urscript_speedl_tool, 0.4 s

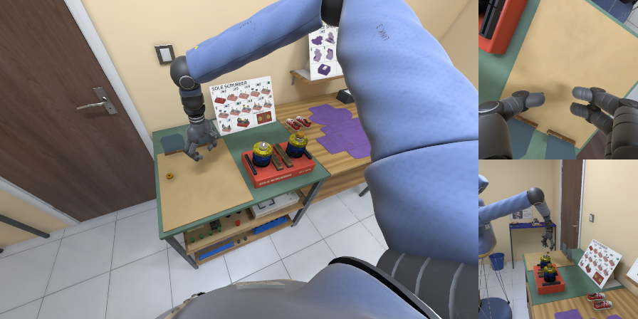R -161 540 541, 0 100 0, -68 0 -74, 42, tips 0 -33 159, 15 32 160, -15 31 160. Head -12 47. Camera 1452, 0 73 68, 100 0 0

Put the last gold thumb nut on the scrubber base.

speedl(in_tool([-0.129, 0.157, 0.061, 0.00, -0.01, -0.72]), a=5)
rq_move(184)
set_thumb([0.000, 0.000, 0.000])
set_index([0.000, 0.000, 0.000])
set_middle([0.000, 0.000, 0.000])
set_head([0.00, 0.00])
